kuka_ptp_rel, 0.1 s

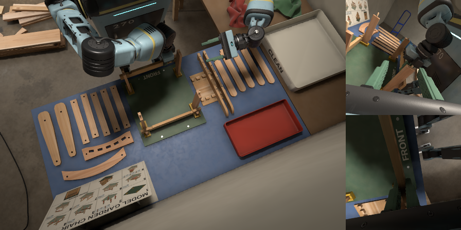R joints 131 -8 -111 116 -81 62 -153, 263 74 132, 0 0 -100, -100 0 0, 11. L joints 72 82 -63 117 -19 63 -70, 352 231 258, -14 -97 -20, -91 4 40, 60. Torso joints 449. Base. Camera 782 -126 1112, -25 13 -96, 38 93 3

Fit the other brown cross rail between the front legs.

R: PTP_REL {A1 -0.08, A2 -0.05, A3 -0.08, A4 -0.04, A5 -0.09, A6 -0.04, A7 0.03}
R: GRIP(0.0)
